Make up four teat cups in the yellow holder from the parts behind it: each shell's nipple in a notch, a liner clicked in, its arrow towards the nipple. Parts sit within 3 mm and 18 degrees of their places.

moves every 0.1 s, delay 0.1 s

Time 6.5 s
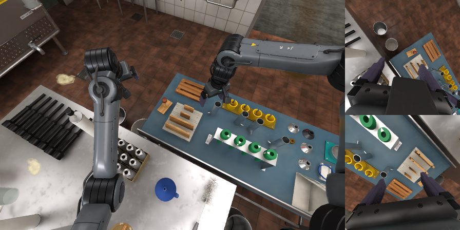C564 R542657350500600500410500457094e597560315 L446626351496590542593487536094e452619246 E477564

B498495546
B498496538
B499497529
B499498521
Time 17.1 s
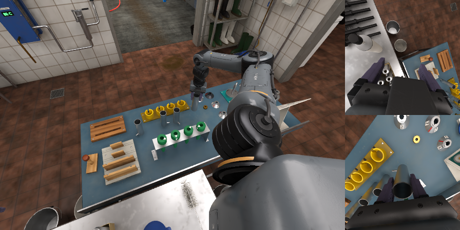C554 R536682421500600500595500468043e569581365 L373626246462590519520488597094e463619196 E417554

R491502510500515500500
R491501510501514500500
R490501511501514500500
R490501511500514500500e479491507
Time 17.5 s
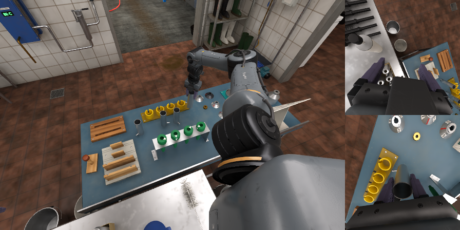C554 R529687428500600500585500447043e560586370 L372630248462590519519488597094e463623199 E417554

R491500512500514500500e475480509
R489500513500516500500e469476510
R486503514500518499500e462482507
R484504515500519499500
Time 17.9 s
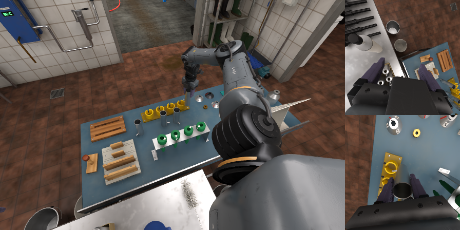C554 R527683431500600500569500428043e548573371 L374626247462590519520488597094e463619196 E417554

R483504516500520500500
R485505516501518500500
R487507514501513500500
R490508510500508500500
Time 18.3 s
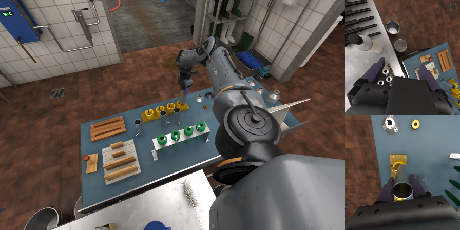C554 R517690440500600500548500413043e532579374 L372630248462590519519488597094e463623199 E417554

R495506505
R499503502
R500501502e500506499
hold
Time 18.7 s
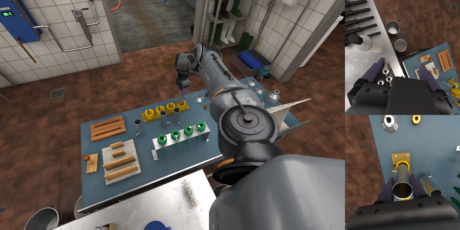C554 R516692442500600500544500410043e529583373 L373630248462590519519488597094e463623199 E417554

R500500500
hold
hold
R500503500500497500500
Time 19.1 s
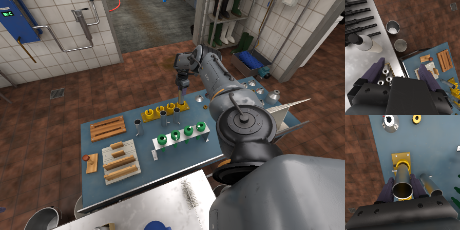C554 R515692442500600500544500410043e529583373 L372630248462590519519488597094e463623199 E417554

R500508499500495500500
R500514499500496500500
R500519501
R499522500e494528493
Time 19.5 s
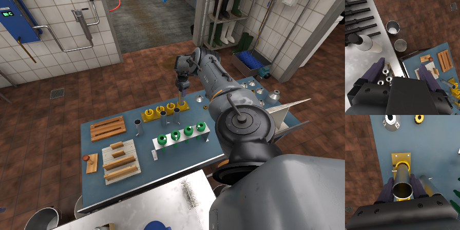C554 R516697442500600500549500413043e527588372 L372630248462590519519488597094e463623199 E417554

R499522499
R500517500
R500510501
hold
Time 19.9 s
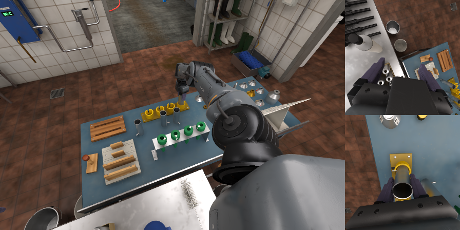C554 R517702439500600500549500413043e527595367 L373626246462590519520488597094e463619196 E417554

R499501500
hold
hold
R500501500500500500523
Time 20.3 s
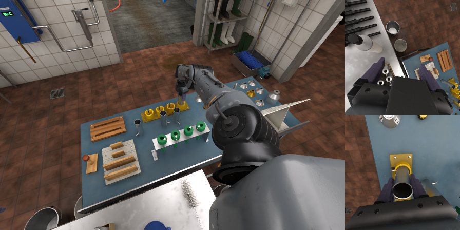C554 R517702439500600500548499413043e527595366 L373626247462590519520488597094e463619196 E417554

hold
hold
hold
R500500500
